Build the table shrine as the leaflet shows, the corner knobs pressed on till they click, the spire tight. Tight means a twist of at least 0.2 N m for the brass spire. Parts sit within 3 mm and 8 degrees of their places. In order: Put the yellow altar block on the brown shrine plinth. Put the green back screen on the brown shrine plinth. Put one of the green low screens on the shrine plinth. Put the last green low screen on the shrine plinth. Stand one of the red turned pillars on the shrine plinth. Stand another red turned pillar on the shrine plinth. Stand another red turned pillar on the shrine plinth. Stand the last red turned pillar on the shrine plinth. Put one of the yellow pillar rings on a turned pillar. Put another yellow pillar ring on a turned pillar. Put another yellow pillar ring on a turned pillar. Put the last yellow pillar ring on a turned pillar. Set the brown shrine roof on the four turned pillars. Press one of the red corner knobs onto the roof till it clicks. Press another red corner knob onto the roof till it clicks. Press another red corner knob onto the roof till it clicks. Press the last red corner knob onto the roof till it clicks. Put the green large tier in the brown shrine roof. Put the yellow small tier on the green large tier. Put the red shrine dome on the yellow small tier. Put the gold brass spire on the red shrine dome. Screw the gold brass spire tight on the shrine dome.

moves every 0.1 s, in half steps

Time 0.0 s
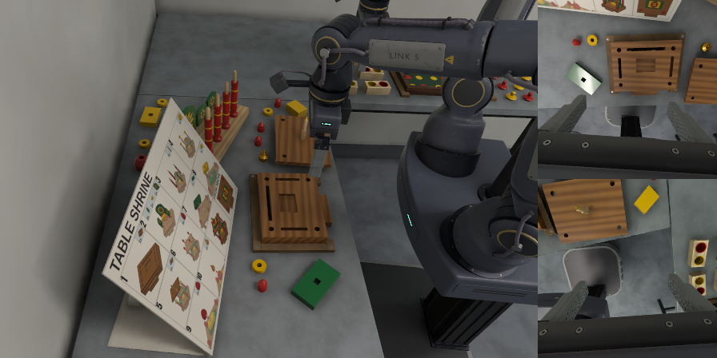C547 R574639495500600500505500600110e647554486 L536638397500600500505500600110e597556355

R502498500 L502498500
B505500504
B518499514
B534499525
B545499532
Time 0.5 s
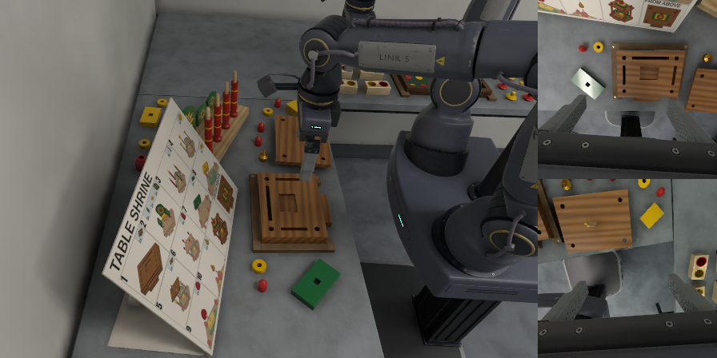C547 R565639493499600500502500600110e637554487 L531637394500600500502500600110e592556353

R493502497 L493504497 B546499532
B537499527
B521499516
hold
hold
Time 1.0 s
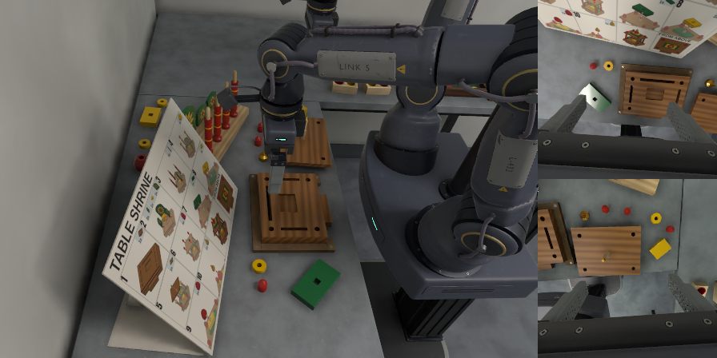C547 R542639487500600500494500600110e616554487 L516638386500600500494500600110e582556350

hold
hold
hold
hold
hold
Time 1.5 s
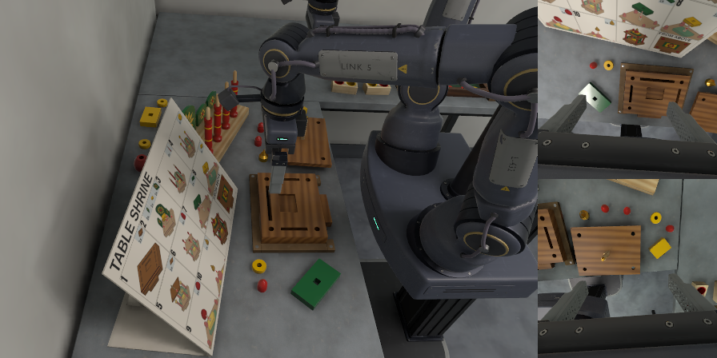C547 R542639487500600500494500600110e616554487 L516638386500600500494500600110e582556350

hold
hold
R502502500500500500464 L504498497
R502512508500496500500 L509496486500506502500
R502528520500490500500 L515492474499512506500
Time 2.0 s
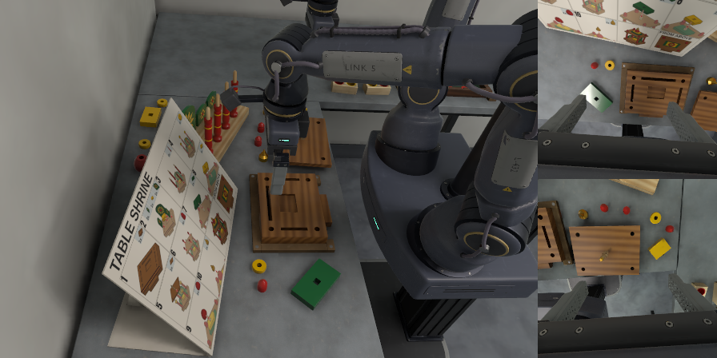C547 R542641489500600500492500600110e616554487 L517638384499600500497500600110e583556350

R503548532500482500500 L523488463500518508500
R503564542500476500500 L526484456500524510500
R501570545500470502500 L525484454500530512500
R501572547500464502500 L525484454501532514500
R501568543502464502500 L524486460503532514500
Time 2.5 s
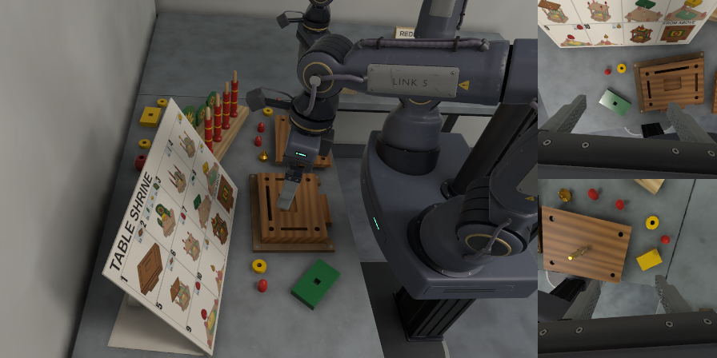C547 R542659500500600499466501594074e606554490 L523634373488599502521500598110e596554340

R501570543502464500500 L524486460505534515500
R501570543500464500500 L523486463505532513500
R501574543500464502500 L523486465505532513500
R502574540500468502500 L522488467507532513500
R503572534502474500500 L522488467507532513500
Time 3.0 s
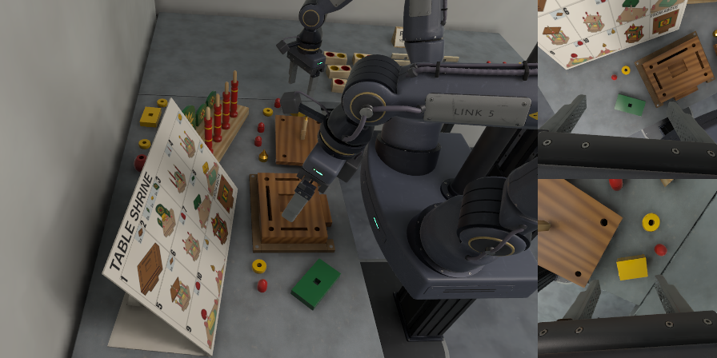C547 R542679511500600499439501579074e591559496 L528631364478597513549500587110e612554333

R502556520502484500500 L522486467507532513500
R502540508500492502500 L522486467508534511500
R500518502 L524486467508534511500
R502504500 L524486467508532511500
R502498498 L525486464510532510500
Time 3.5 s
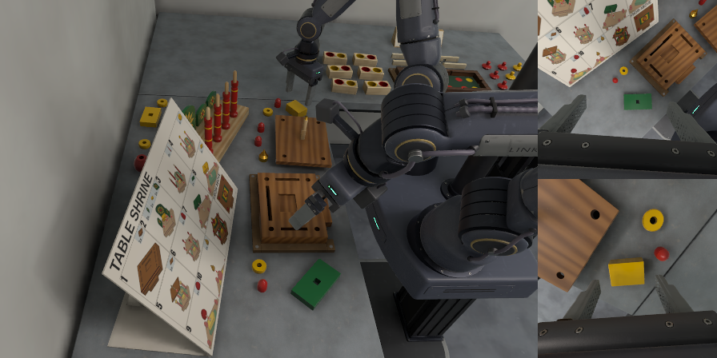C547 R542686513500600500435500576074e584563500 L534627355474593527573500568110e624556330

L527486464512532510500
L527486464512532508500
L530484459512534508500
L532484457510532508500
L530484459509526506500
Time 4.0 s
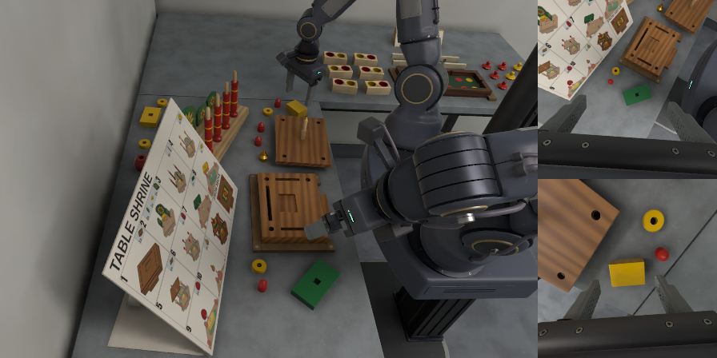C547 R542686513500600500435500576074e584562500 L542624345477587544589500545110e631558329

L526486466507520503500
L519490474504514501500
L511494485502508502500
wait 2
L502500500
hold
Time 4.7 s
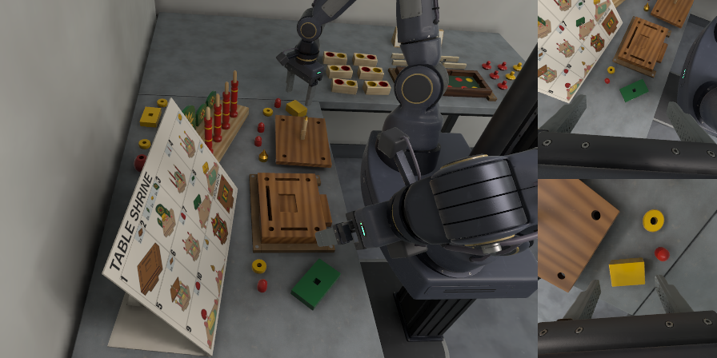C547 R542686513500600500435500576074e584562500 L545622340480585548593500537110e631558329

hold
hold
L504500499
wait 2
R502498500 L502498500
hold
R504506499
R504518501
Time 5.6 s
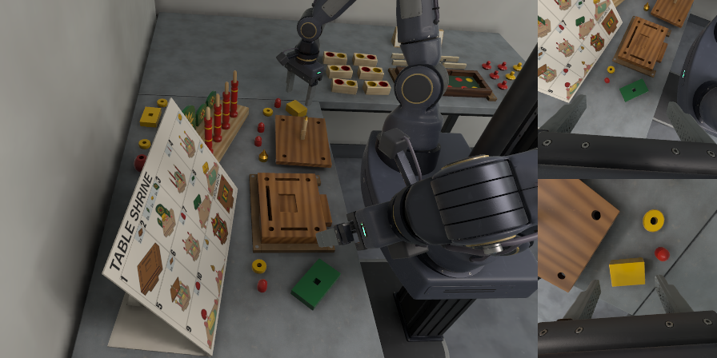C547 R542687513500600500435500576074e584563500 L545622340480585548593500537110e631558329

R502532502
R502542502
R502542500
R502534500
R500522500
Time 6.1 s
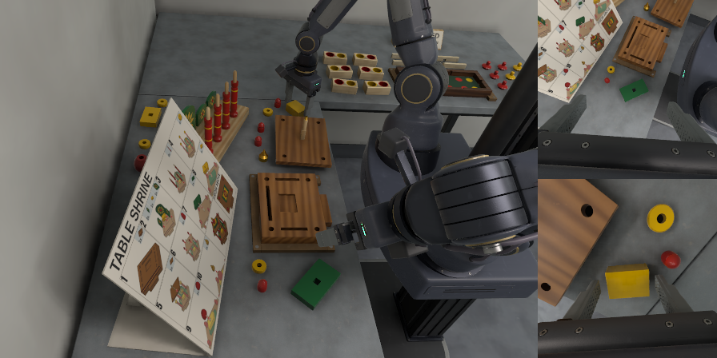C547 R542696513500600500435500576074e576568504 L545622340480585548593500537110e631558329

hold
hold
R502498500
R502500500500500500460
R502500500500500500460
R502498500500500500460
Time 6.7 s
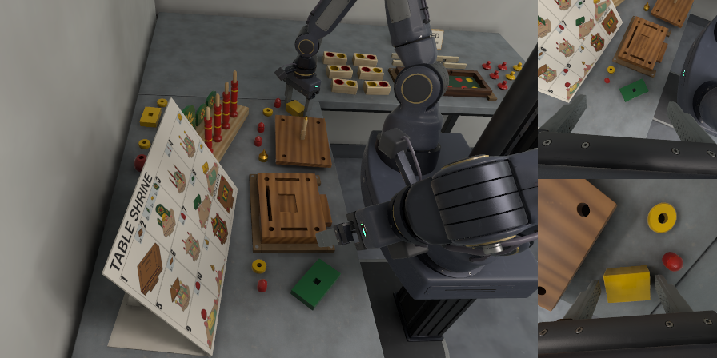C547 R542698513500600500435500576073e575568504 L545622340480585548593500537110e631558329

R502498500500500500460
R502498500500500500460
R502498500500500500490
R502498500500500500490
R502500500500500500490
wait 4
R500480500
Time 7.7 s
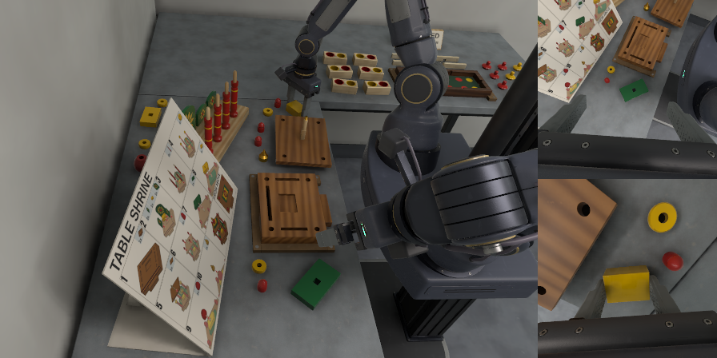C547 R542698513500600500435500576055e575568504 L545622340480585548593500537110e631558329

R500458498500502500500
R500434492500506500500
R500418482500508500500
R498408462500510500500
R494412442500512500500
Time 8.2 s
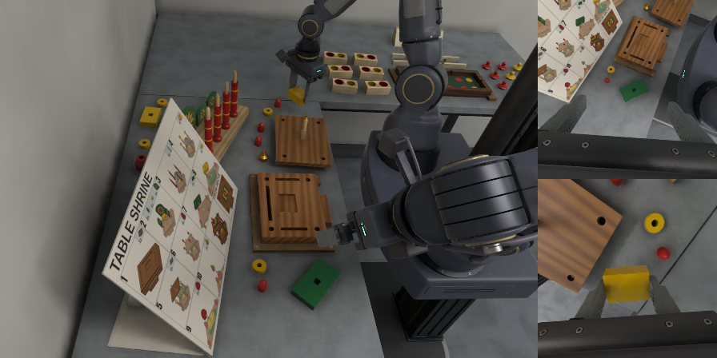C547 R542683510500600500438500579055e588560497 L545622340480585548593500537110e631558329

R492424422500514500500
R492442412500516500500
R490456404500518500500
R491466396498520500500
R490478392498520500500
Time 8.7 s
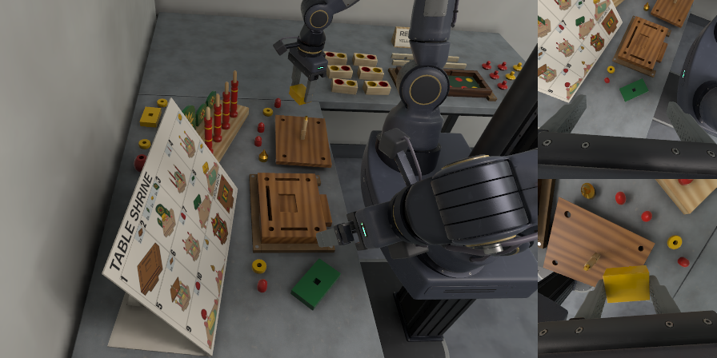C547 R539666485499600501452499588055e598555491 L545622340480585548593500537110e631558329

R490488394498520498500
R488496392498520498500
R488502392500520500500
R488508392500520500500
R488512392498520500500
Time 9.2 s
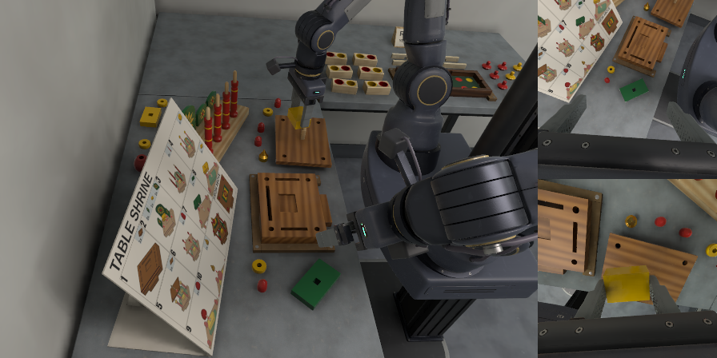C547 R536665456500600501468499595055e587556488 L545622340480585548593500537110e631558329

R488516392498520500500
R490520394498518502500
R491526396498518500500
R489532398498516500500e424522438
R490542400500516500500e426528429
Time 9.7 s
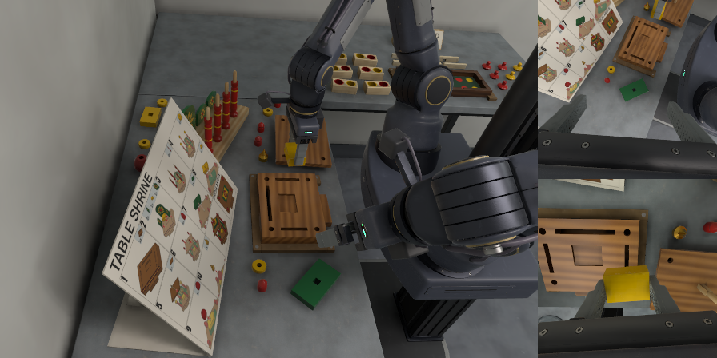C547 R533671428500600500484500599055e567560475 L545622340480585548593500537110e631558329

R491548406500514500500
R495552426498510502500
R497554447498508502500
R499548476
R499536494
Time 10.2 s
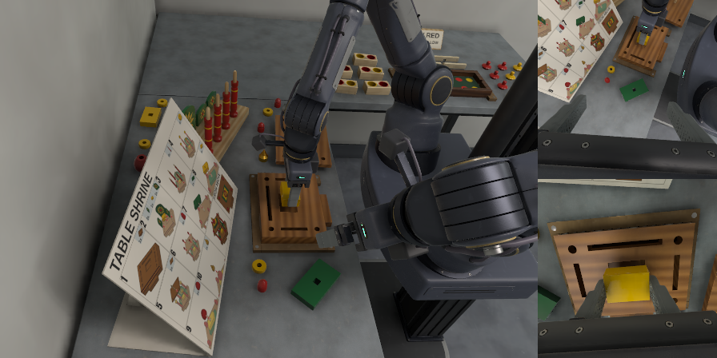C547 R531685410500600501493499600055e554568457 L545622340480585548593500537110e631558329

R500520502
hold
hold
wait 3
R503498504
hold
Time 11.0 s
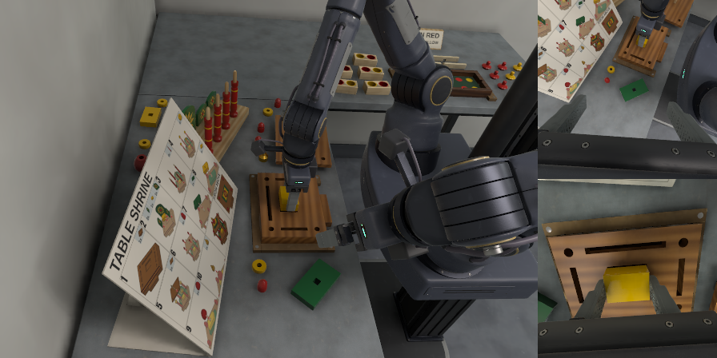C547 R531688411500600500493500600055e553569456 L545622340480585549593500537110e631558329

hold
R500498502
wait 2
R502500502
R502504502
R500506502
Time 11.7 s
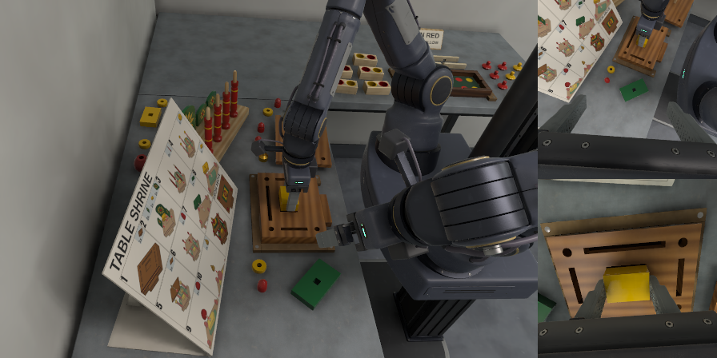C547 R531688411500600500493500600055e553569456 L545622340480585549593500537110e631558329

R500508502
R500510502
R502510502
R502506502
hold
hold
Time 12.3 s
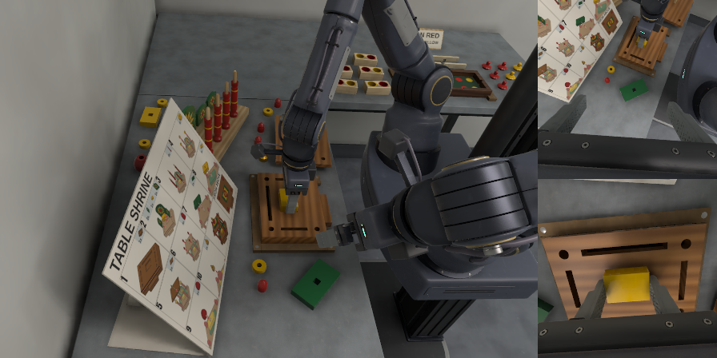C547 R531690411500600500493500600055e551570455 L545622340480585549593500537110e631558329

R502500502500502500515
hold
R502500502500500500500
hold
hold
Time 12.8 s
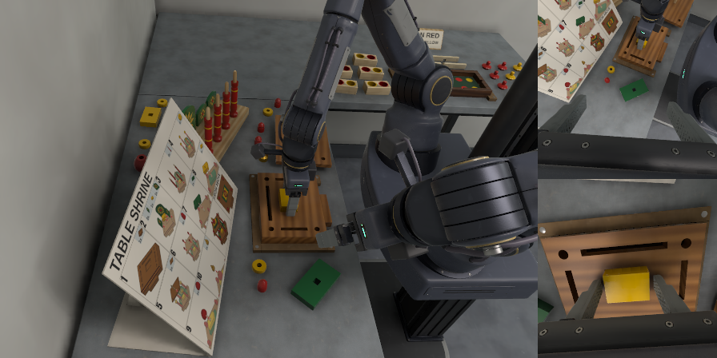C547 R531690411500600500494500600070e551570455 L545622340480585549593500537110e631558329

hold
R500488502500500500460
R500472502500498500460
R492452510500494500460
R479436525500488500463
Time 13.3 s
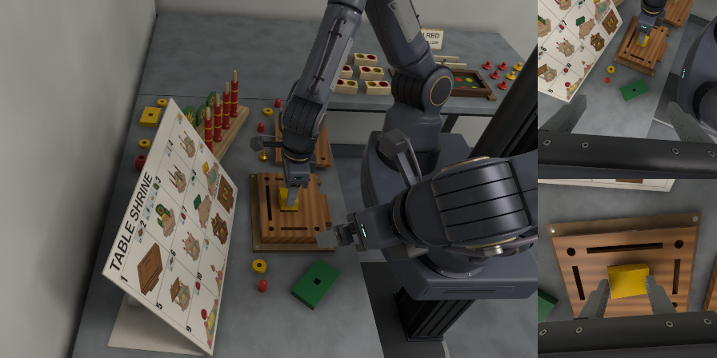C547 R530683412500600500491500600042e554568458 L545622340480585549593500537110e631558329

R464428544500480500500
R449428562500474500500
R440432567500470500500
R439438570500466500500
R439442570500464500500
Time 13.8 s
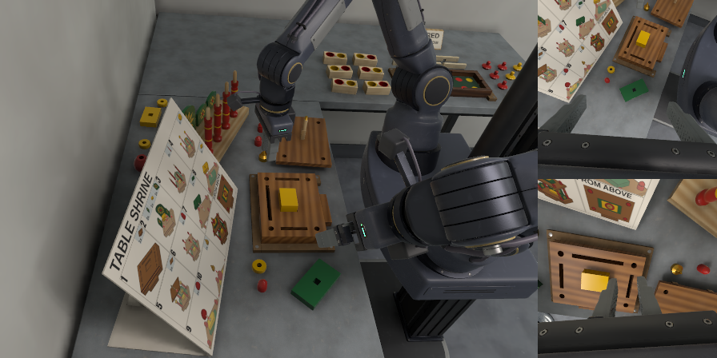C547 R515665428500600500465500594026e560565475 L545622340480585549593500537110e631558329

R438448568500462500500
R437454568500462500500
R438458568502462500500
R439460570500460502500
R438466568500462502500
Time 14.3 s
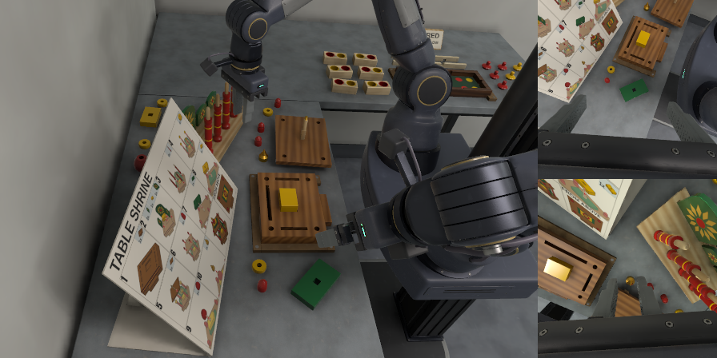C547 R498654446500600500435500576026e561566484 L545622340480585549593500537110e631558329

R435468573500462500500
R433472571500462500500
R430476576500462500500e468534525
R429484580500462502500
R429496580500464502500
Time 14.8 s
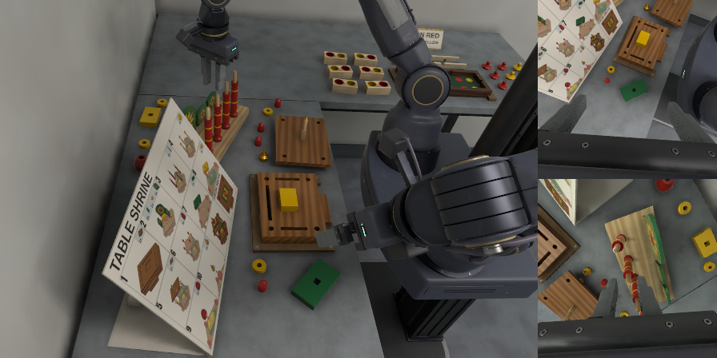C547 R479648465500600499413500550026e554574490 L545622340480585548593500537110e631558329

R430512576502468502500
R443532561502474500500
R460550545500480500500
R479554525500486502500
R492546510500492502500
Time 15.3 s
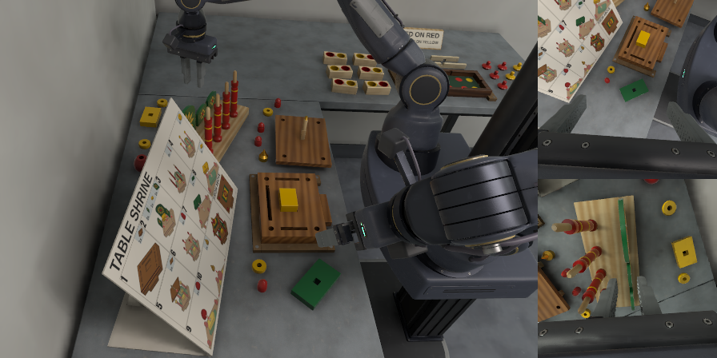C547 R468658478501600500406501533026e544586492 L545622340480585548593500537110e632558329

R500530502
R502514500
hold
hold
hold
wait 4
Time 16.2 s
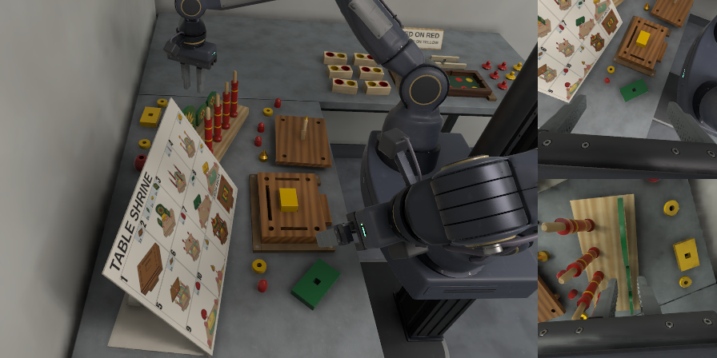C547 R468662478500600500405500532026e543587492 L545622340480585548593500537110e632558329

R504512499
R504528499500498500500
R504544499
R502548502
R502542500
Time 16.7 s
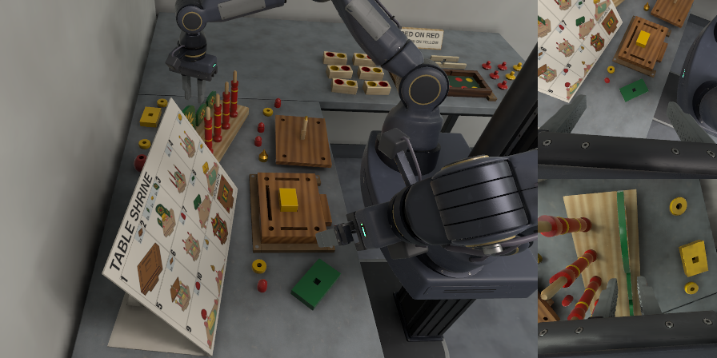C547 R468671478501600500405500531026e542590493 L545622340480585548593500537110e632558329

R502530500
R502516500
hold
R502498500
R502496500500500500474
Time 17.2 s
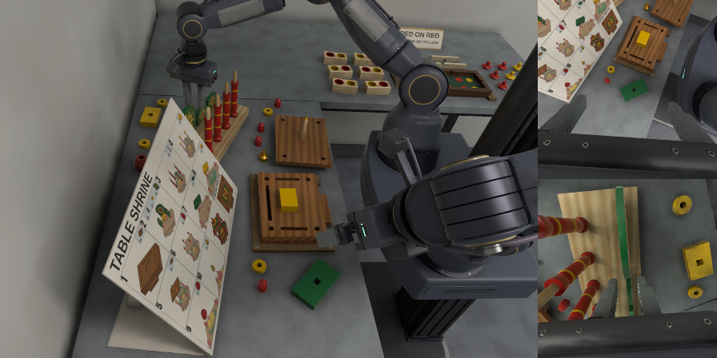C547 R468674478500600500405500531026e541591493 L545622340480585548593500537110e632558329

hold
R502498500
hold
hold
hold
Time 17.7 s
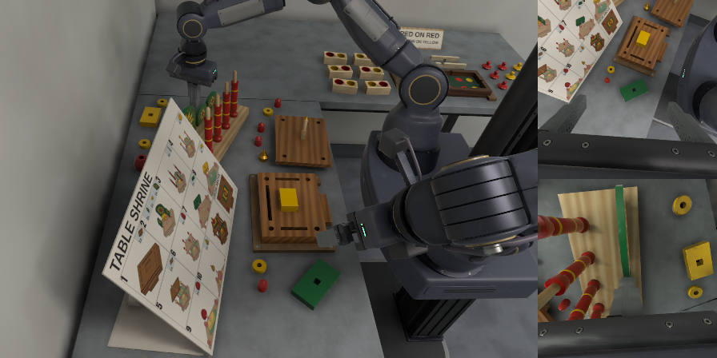C547 R468674478500600500405500531000e541591493 L545622340480585548593500537110e632558329

hold
hold
hold
hold
hold
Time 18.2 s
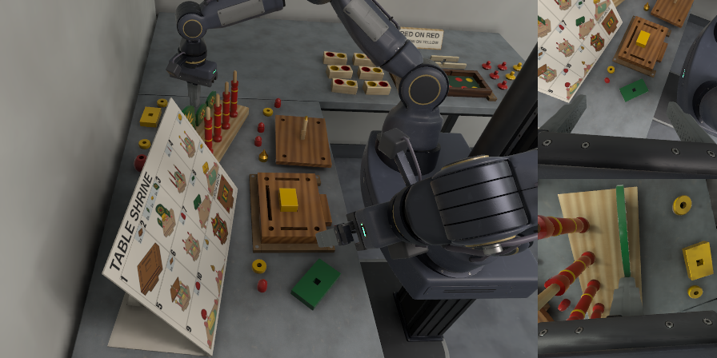C547 R468674477500600500405500531000e541591493 L545622340480585548593500537110e632558329

hold
hold
hold
hold
hold
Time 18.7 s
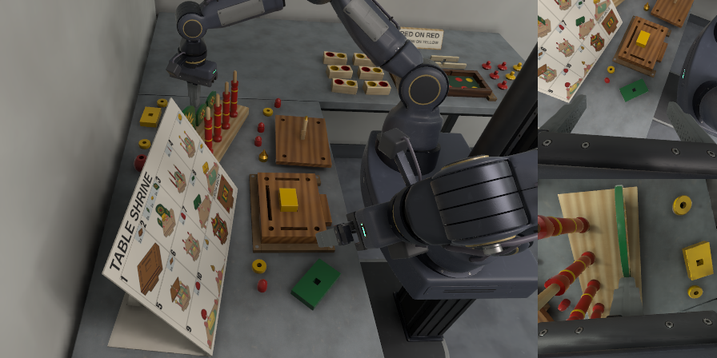C547 R468674478500600500405500531000e541591493 L545622340480585548593500537110e632558329

hold
hold
hold
hold
hold
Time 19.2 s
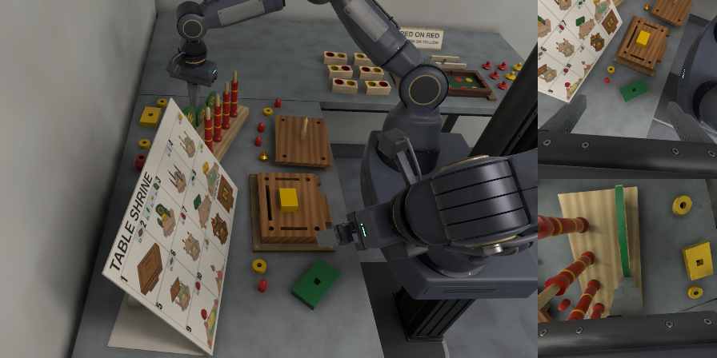C547 R468674478500600500405500531000e541591493 L545622340480585548593500537110e632558329

R502500500500500500526
hold
hold
hold
hold
